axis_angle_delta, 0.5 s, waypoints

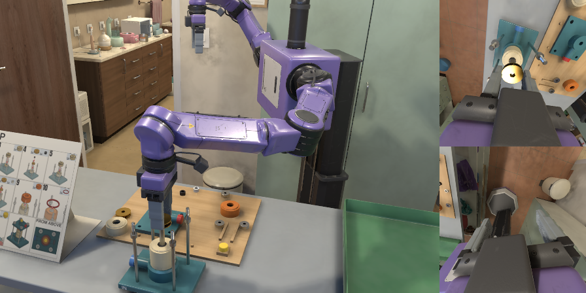R 360 -224 399, 0 0 -100, 0 -100 0, 94. L 537 562 174, 0 0 -100, -36 -93 0, 43. Base. Camera 552 1303 676, -17 -90 -41, -98 18 3

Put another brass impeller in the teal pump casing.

right position: 0.0 0.0 0.0
left position: 0.0 0.0 -3.7; gripper: 3.5
base: 0.0 0.0 0.0
